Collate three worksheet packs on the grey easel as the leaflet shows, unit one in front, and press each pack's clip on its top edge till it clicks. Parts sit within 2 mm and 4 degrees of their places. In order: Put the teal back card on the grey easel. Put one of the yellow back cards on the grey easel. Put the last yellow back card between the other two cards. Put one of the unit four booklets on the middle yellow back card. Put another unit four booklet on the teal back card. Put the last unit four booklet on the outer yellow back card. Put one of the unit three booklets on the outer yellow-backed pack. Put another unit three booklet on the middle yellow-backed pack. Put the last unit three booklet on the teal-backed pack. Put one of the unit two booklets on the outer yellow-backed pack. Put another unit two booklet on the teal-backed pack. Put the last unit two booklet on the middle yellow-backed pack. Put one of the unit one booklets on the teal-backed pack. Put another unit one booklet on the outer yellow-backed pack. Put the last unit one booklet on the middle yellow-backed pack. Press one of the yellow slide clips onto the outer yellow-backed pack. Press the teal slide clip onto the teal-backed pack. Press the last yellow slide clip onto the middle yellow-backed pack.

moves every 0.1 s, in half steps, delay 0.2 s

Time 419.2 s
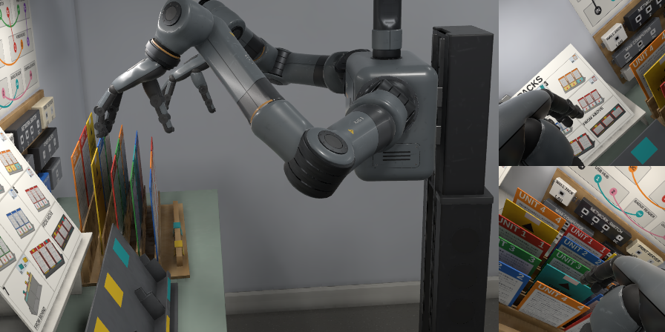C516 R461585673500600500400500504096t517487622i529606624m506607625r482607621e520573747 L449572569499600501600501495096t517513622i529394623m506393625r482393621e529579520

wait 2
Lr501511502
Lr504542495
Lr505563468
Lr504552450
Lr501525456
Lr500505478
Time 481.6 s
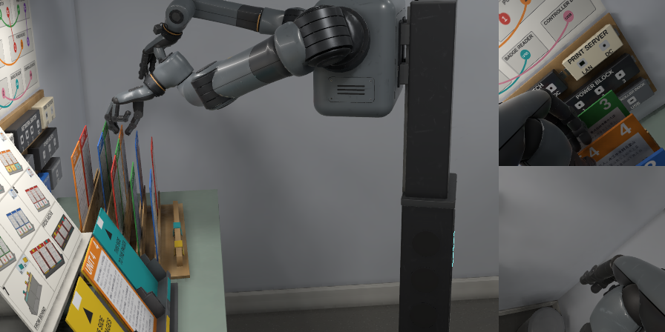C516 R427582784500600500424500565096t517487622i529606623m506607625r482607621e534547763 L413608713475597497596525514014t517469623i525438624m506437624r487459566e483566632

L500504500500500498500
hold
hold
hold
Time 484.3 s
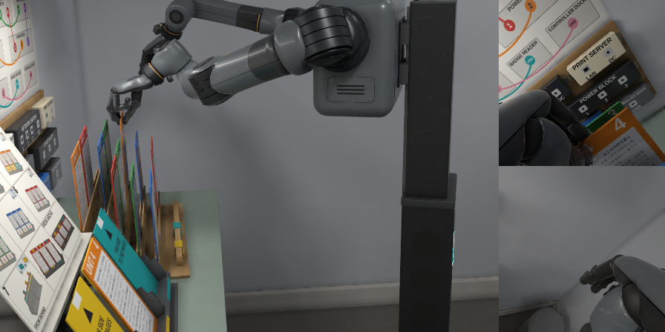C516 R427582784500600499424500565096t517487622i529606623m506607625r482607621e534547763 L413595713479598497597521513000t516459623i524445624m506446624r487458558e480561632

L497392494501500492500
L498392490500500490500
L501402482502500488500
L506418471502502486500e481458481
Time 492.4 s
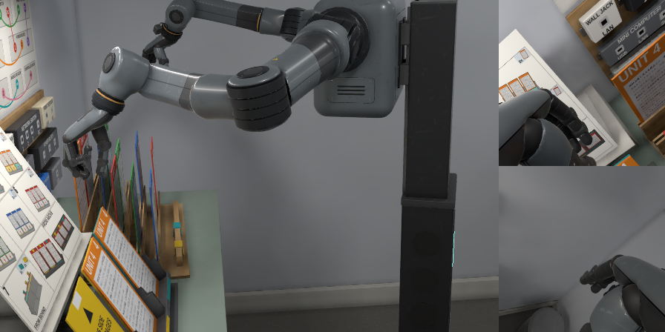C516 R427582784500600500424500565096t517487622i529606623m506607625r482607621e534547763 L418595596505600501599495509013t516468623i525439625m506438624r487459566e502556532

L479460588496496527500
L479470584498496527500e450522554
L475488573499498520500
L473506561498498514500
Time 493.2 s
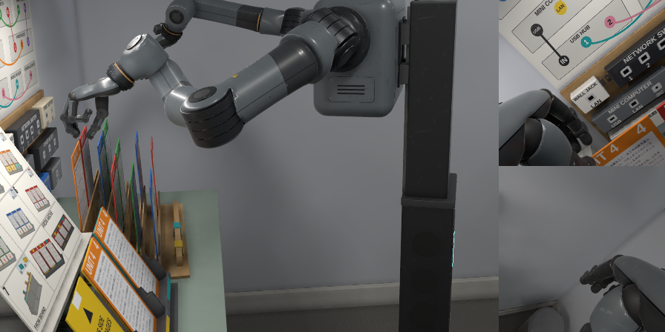C516 R427582784500600500424500566096t517487622i529606623m506607625r482607621e534547763 L407587626476597496596524513013t516468623i525439625m506438624r487459566e484566552

L496506503
hold
hold
L498508498
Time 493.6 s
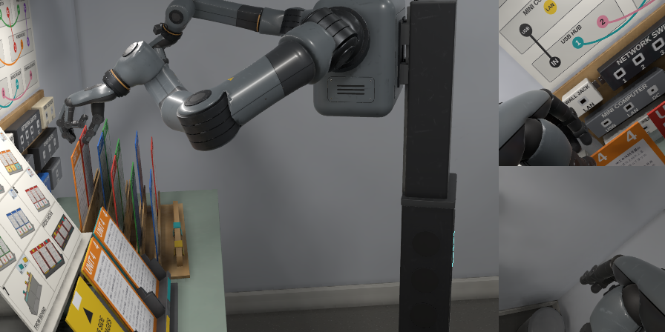C516 R427582784500600500424500565096t517487622i529606623m506607625r482607621e534547763 L404590629475597496596525513013t516468623i525439625m506438624r487459566e483568555

L494516499502500500500
L496528499
L498536498
L500532498
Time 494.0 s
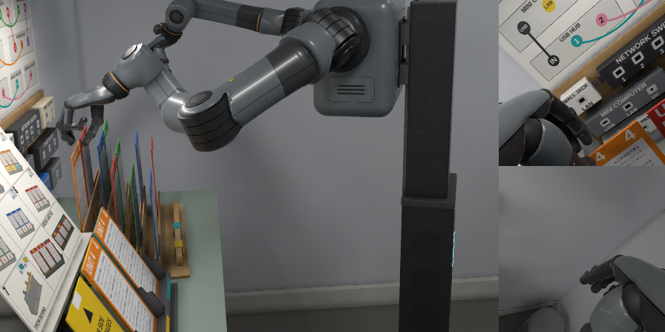C516 R427582784500600499424500565096t517487622i529606623m506607625r482607621e534547763 L404592629475597497596525513013t516468623i525439625m506438624r487459566e483568555

L500522500e503502495
hold
hold
hold
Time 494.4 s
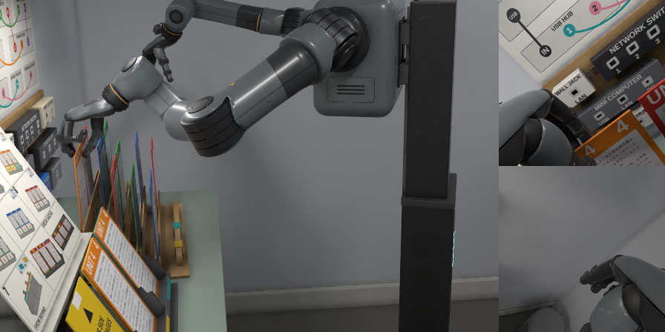C516 R427582784500600500424500565096t517487622i529606623m506607625r482607621e534547763 L403598629475597497596525514013t516468623i525439625m506438624r487459566e484570555

Lt501496500i499506499m500504500
hold
Li499506500m500504501
Lt500497500i500504500m500504500
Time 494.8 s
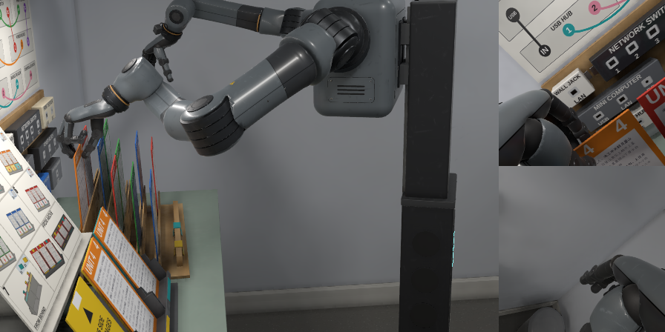C516 R427582784500600500424500565096t517487622i529606623m506607625r482607621e534547763 L403598629475597497596525514007t517466623i524443624m506441624r487459566e484570555

Lt500497500i500504500m500505500
Li500504500m500506500
Lt500497499i500503499m500502499
Lt502483494i499509496m500507496r500500498
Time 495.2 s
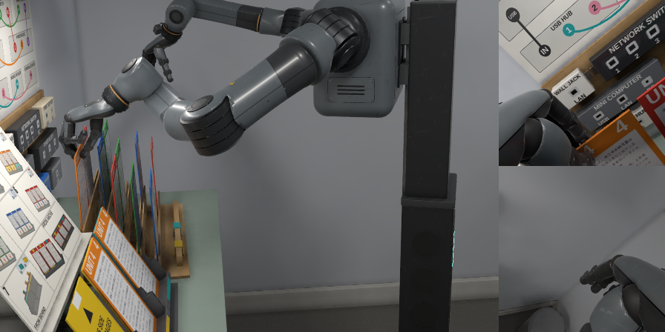C516 R427582784500600500424500565096t517487622i529606623m506607625r482607621e534547763 L403598629475597497596525514001t517463623i524446625m506446625r487459566e484570555

Lt504471486i499514493m500512492r500500497
Lt505467483i499516492m500514491
Li499518491m500515491r500500497
Lt505469484r500500497
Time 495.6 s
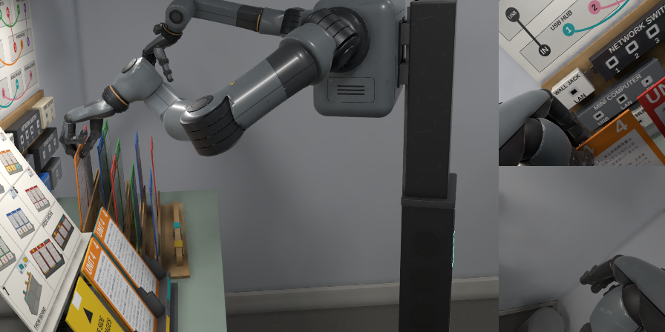C516 R427582784500600500424500565096t517487622i529606623m506607625r482607621e534547763 L403599629475597497596525514000t517461622i524447624m506447624r487459564e484570555

L500496500
L500488500r500500497
L500474500500500498500
L500456500499500496500
L502440500501500494500r500499498
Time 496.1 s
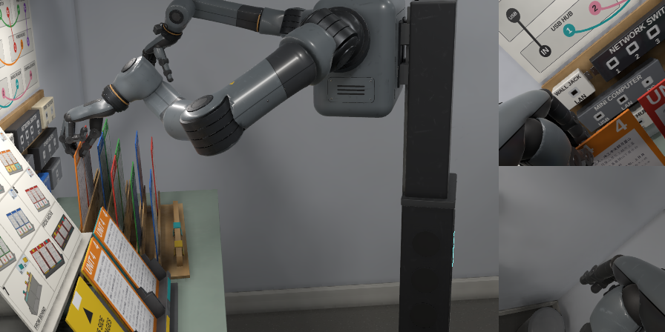C516 R427582784500600500424500565096t517487622i529606623m506607625r482607621e534547763 L403597629476597497596525513000t517460622i524447624m506447624r487459560e484569555

L503432495
L509430480499500494500
L518432457499500492500r500499498e505464469
L524438436501500492500
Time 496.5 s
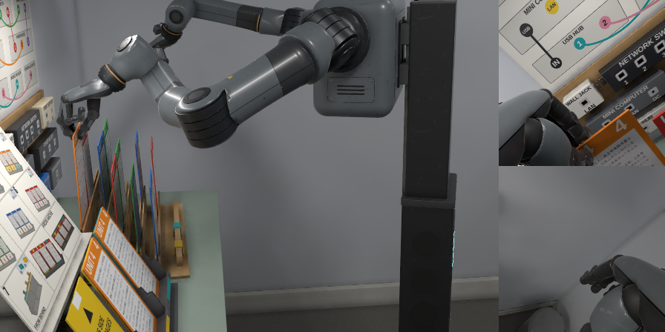C516 R427582784500600499424500565096t517487622i529606623m506607625r482607621e534547763 L404584628479598498597521513000t517460622i524447624m506447624r487458558e482564554

L530446418503500491500
L532456408502500490500
L532466404500500488500
L531478402500500488500
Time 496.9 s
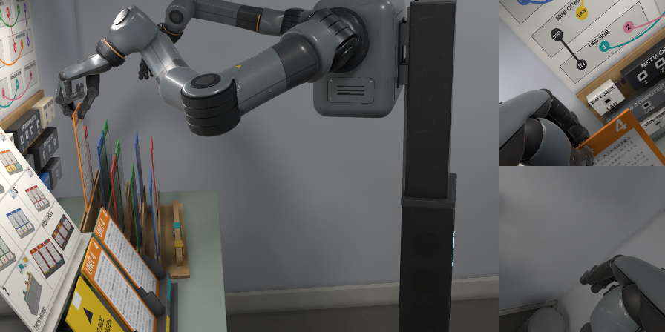C516 R427582784500600499424500565096t517487622i529606623m506607625r482607621e534547763 L409573616484599499598516513000t517460622i524447624m506447624r486458556e486558545

L531490400500500488500
L529500398502500488500
L527508399502502488500e571498463
L525518397500502486500e565520474
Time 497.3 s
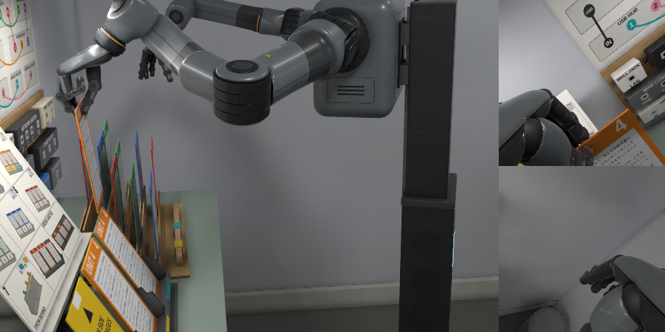C516 R427582784500600499424500565096t517487622i529606623m506607625r482607621e534547763 L416568594492600499599508513000t517460622i524447624m506447624r486458556e501551531

L519524398500502486500
L515528399502502486500
L511532399502500484500
L509534399502500484500
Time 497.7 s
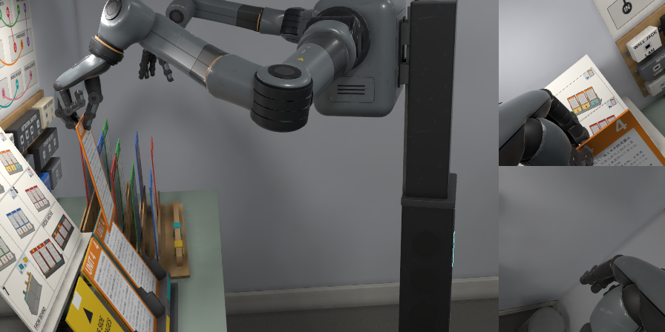C516 R427582784500600499424500565096t517487622i529606623m506607625r482607621e534547763 L422572569503600501599497511000t517460622i524447624m506447624r486458556e518556524

L509536399502502484500
L509538399502502484500
L507538402500502484500
L507540402500502484500
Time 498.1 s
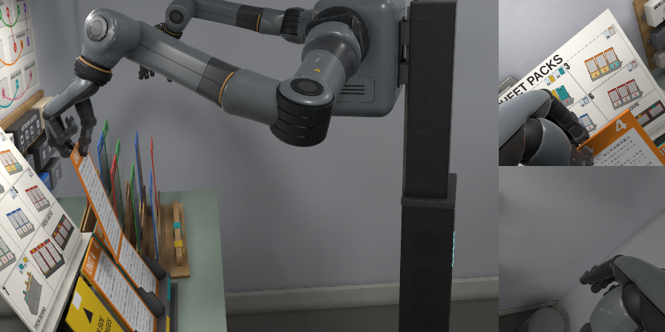C516 R427582784500600499424500565096t517487622i529606623m506607625r482607621e534547763 L425579549514599503599486509000t517460622i524447624m506447624r486458556e523559523

L507538400500502484500
L507538400502502486500
L507540400500502488500
L506538406498500490500
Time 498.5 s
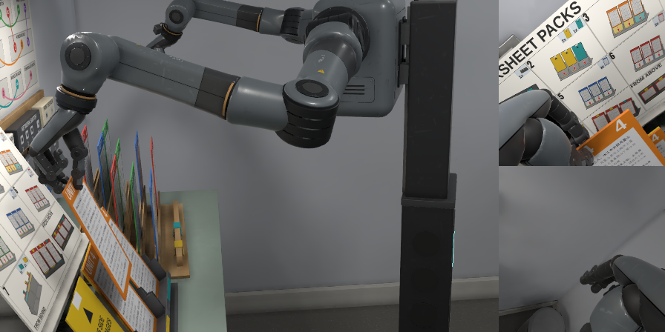C516 R427582784500600499424500565096t517487622i529606623m506607625r482607621e534547763 L427589524528596504596472507000t517460622i524447624m506447624r486458556e523559523

L507534414499500492500
L507528426499500494500
L505522441
L503516457
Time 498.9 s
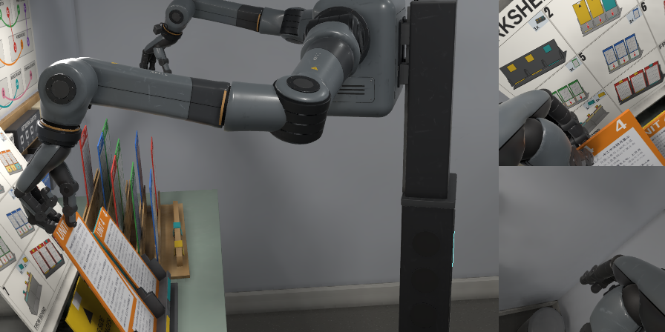C516 R427582784500600500424500565096t517487622i529606623m506607625r482607621e534547763 L429597504535594505593465506000t517460622i524447624m506448624r486458556e519557524

L502510473
L502504486
hold
hold
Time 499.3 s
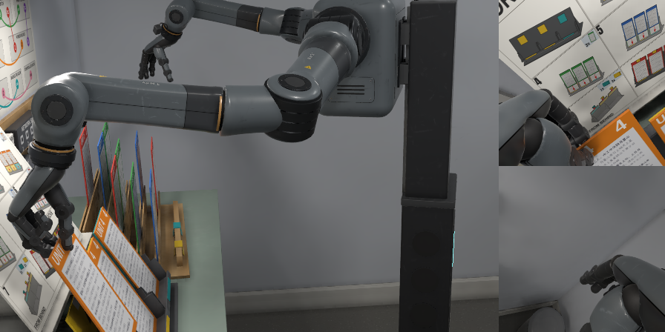C516 R427582784500600500424500565096t517487622i529606623m506607625r482607621e534547763 L429601496535593505593464506000t517461622i524447624m506448624r486458556e518557525

hold
L500508502500500502500
L505518503501498506500e519508495
L517534505500498512500t506469484i498519491m500514492
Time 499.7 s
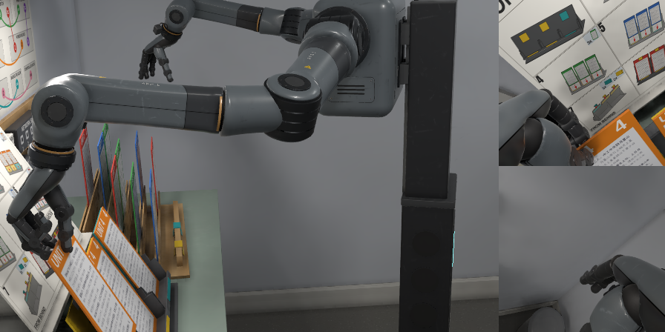C516 R427582784500600500424500565096t517487622i529606623m506607625r482607621e534547763 L429601496535594505593465506000t517461622i524447624m506448624r486458556e518557525

L531546507500498516500
L544550507501498518500
L546548507498500516500
L537544504500500510500
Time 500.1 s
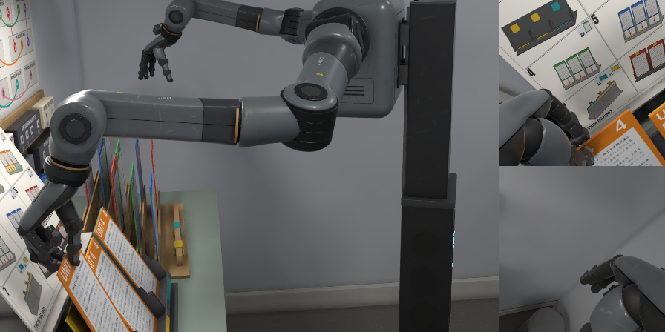C516 R427582784500600499424500565096t517487622i529606623m506607625r482607621e534547763 L433609497526597505596474508000t517461622i524447624m506448624r486458556e531564523

L525538502501500504500
L512528502
L505518503
L502508502
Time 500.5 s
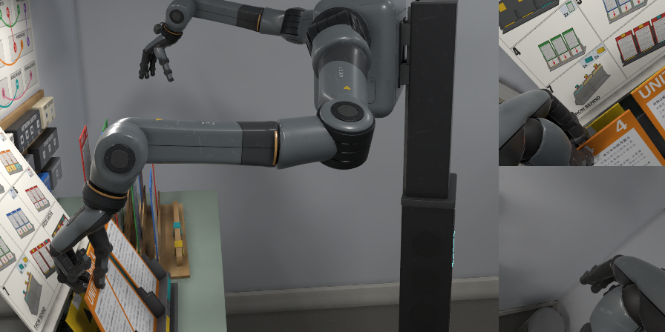C516 R427582784500600499424500565096t517487622i529606623m506607625r482607621e534547763 L440618497519598504598481508000t517461623i524448624m506448624r486458556e539569524

hold
hold
hold
L502502502t504476489i499515493m500510495
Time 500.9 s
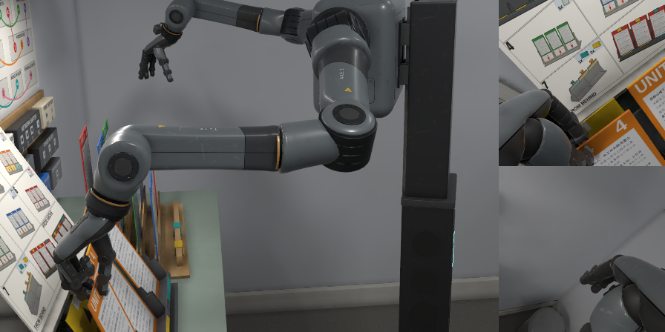C516 R427582784500600500424500565096t517487622i529606623m506607625r482607621e534547763 L441619497519598504598481508000t517461623i524448624m506448624r486458556e540570525

L504500501t501491497i500505498m500504498
L506498501t500501500i500499500m500499500
L504498501t500501500i500499500m500499500
L498494500t500501500i500498500m500498500
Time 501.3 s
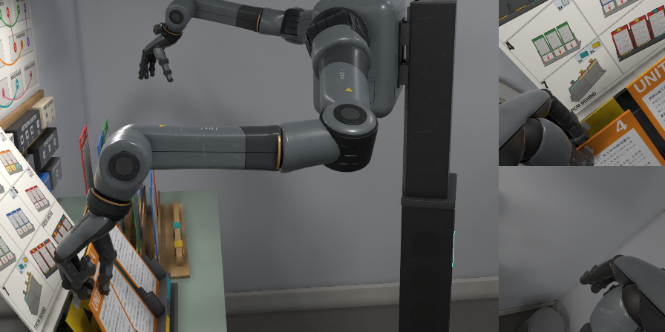C516 R427582784500600500424500565096t517487622i529606623m506607625r482607621e534547763 L441619498519598504598480508000t517462623i524447625m506447624r486458556e540570525

L490490498t500502500i500498500m500498500
L477486497t500505500i501493500m500494500r500501502
L471482496t500506500i501493500m500494500r500501505
L467470497t500503501r500502508
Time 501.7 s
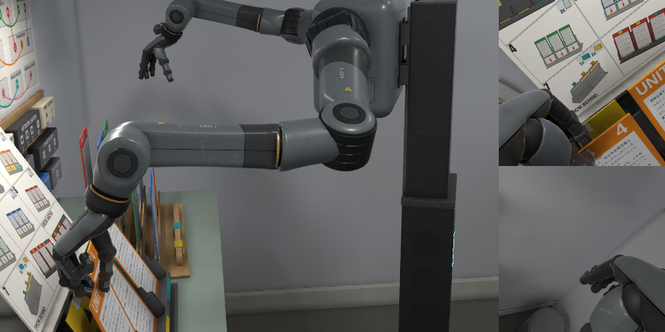C516 R427582784500600500424500565096t517487622i529606623m506607625r482607621e534547763 L439617497519598505598480508005t516465623i524443625m506443624r486458556e538569524

L468458503498500502500i500498500
L472458518m500499500r500501505
L480466540498500502500r500500503
L490478564499500504500
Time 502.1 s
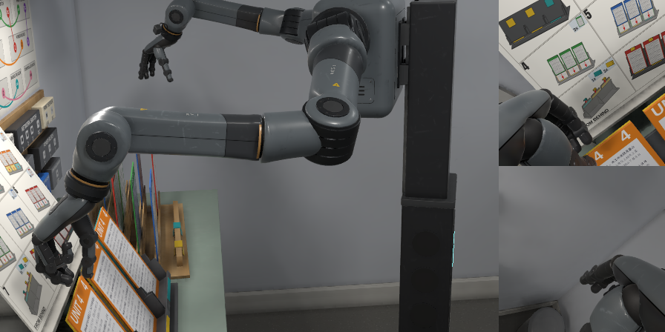C516 R427582784500600500424500565096t517487622i529606623m506607625r482607621e534547763 L432610499518598504598481508013t516468624i525438625m506439624r487460564e532566524

L495486588499500506500t500501500
L499490601497500507500e527510502
L500492607497500507500e521510503
L499492609499500506500e513512504
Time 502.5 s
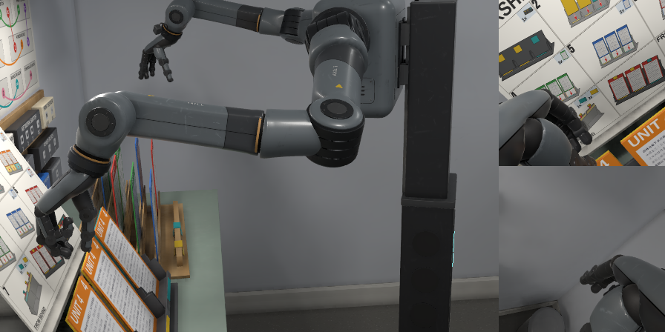C516 R427582784500600500424500565096t517487622i529606623m506607625r482607621e534547763 L431606516514599502599485508014t516469624i525438625m506438624r487460566e536568524

L498492608499500506500e505512505
L498492608499500506500e499510504
L498492608499500508500
L498492608499500508500
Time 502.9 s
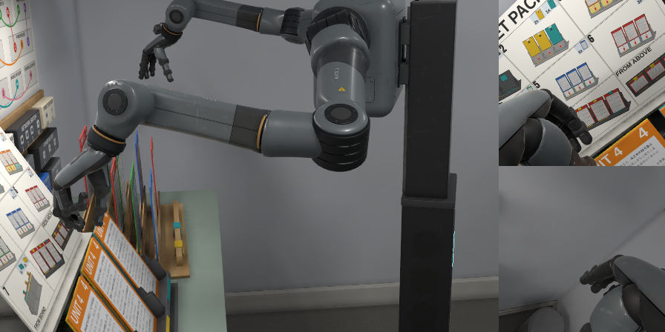C516 R427582784500600500424500566096t517487622i529606623m506607625r482607621e534547763 L430604540509600500599491509014t516469624i525438625m506438624r487460566e537570525

L500492607499500506500
L500492607497500507500
L498492608497500507500
L498490608499500506500e449502512
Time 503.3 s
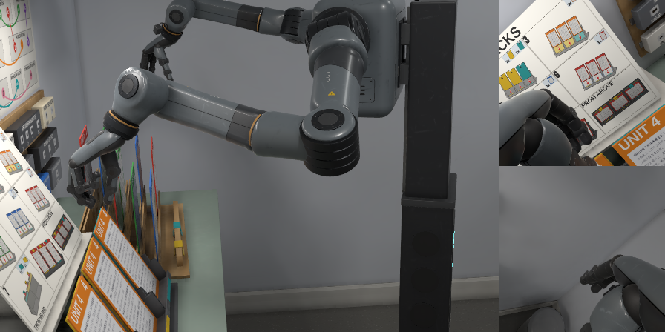C516 R427582784500600500424500565096t517487622i529606623m506607625r482607621e534547763 L430602564504600498599497510014t516469624i525438625m506438624r487460566e532572527

L498490608499500506500e442502515
L500492605497500509500
L504492605497500509500
L509490608497500509500
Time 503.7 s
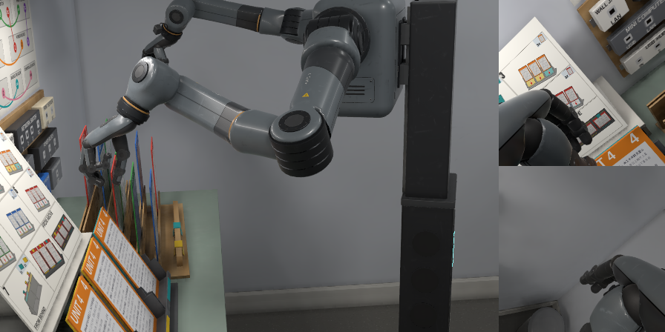C516 R427582784500600500424500566096t517487622i529606623m506607625r482607621e534547763 L429600588498600495599502510014t516469624i525438625m506438624r487460566e519573530

L511492608496500511500
L515492607496500513500
L522492604496500515500e442524560
L527492595494500515500e449520561
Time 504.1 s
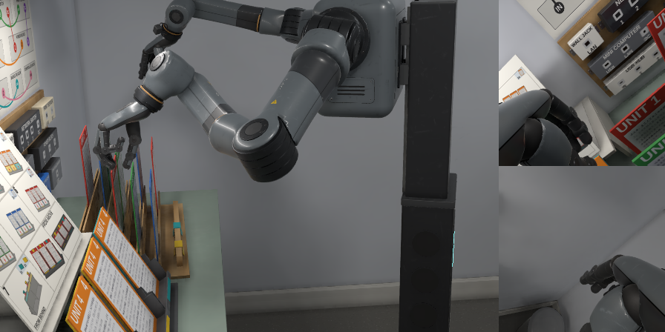C516 R427582784500600500424500566096t517487622i529606623m506607625r482607621e534547763 L431598611490599492599511511014t516469624i525438625m506438624r487460566e504579542

L527496583494500515500e457520561
L517508570496500513500e468518554
L505520558497500509500e475516548
L491528546499500504500e482512539
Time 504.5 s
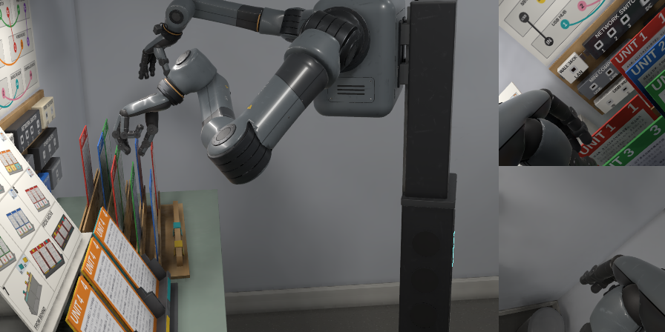C516 R427582784500600500424500566096t517487622i529606623m506607625r482607621e534547763 L436598630479597487597523510014t516469624i525438625m506438624r487460566e494583555

L481532533498500502500
L483524521500500502500
L489516510
hold
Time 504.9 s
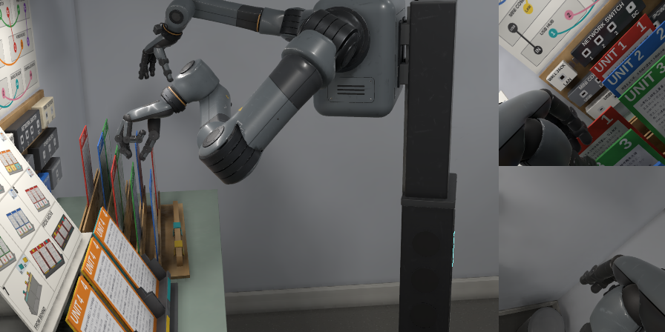C516 R427582784500600500424500565096t517487622i529606623m506607625r482607621e534547763 L433603638477596486596525511014t516469624i525438625m506438624r487460566e492585561

L500500500
hold
hold
L500508500
L500518498
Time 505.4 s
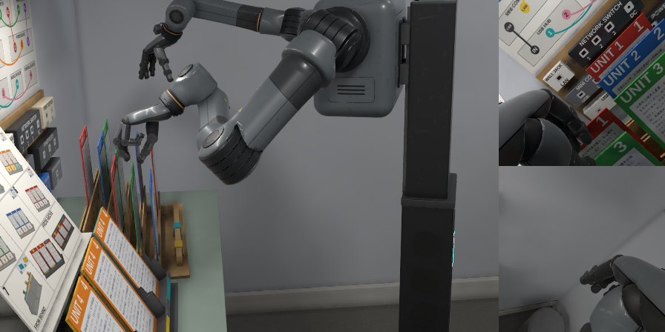C516 R427582784500600500424500565096t517487622i529606623m506607625r482607621e534547763 L432604638476596487596525511014t516469624i525438625m506438624r487460566e491585562

L502532498502500500500
L502540498
L500532500
L500522500
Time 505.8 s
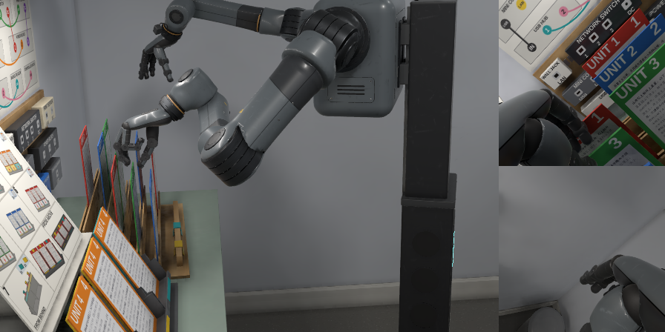C516 R427582784500600499424500565096t517487622i529606623m506607625r482607621e534547763 L432610638476596487596525511014t516469624i525438625m506438624r487460566e494587561

hold
L500502500
hold
hold
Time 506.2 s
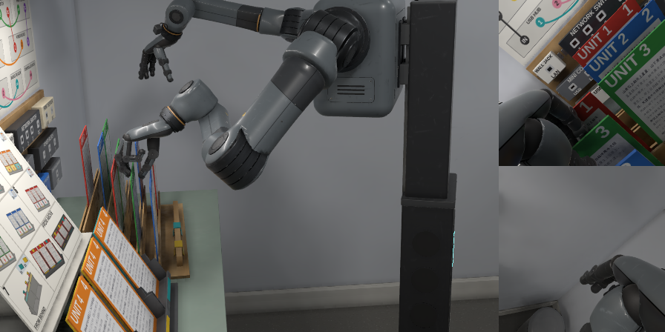C516 R427582784500600500424500565096t517487622i529606623m506607625r482607621e534547763 L432614638476596487596525511014t516469624i525438625m506438624r487460566e494588561

Lt500493500i500505500m500504501
hold
Li499506500m500505500
Lt501494500i499506500m500506500
Lt500495500i499506500m500506500
Lt500498499i500504499m500503499
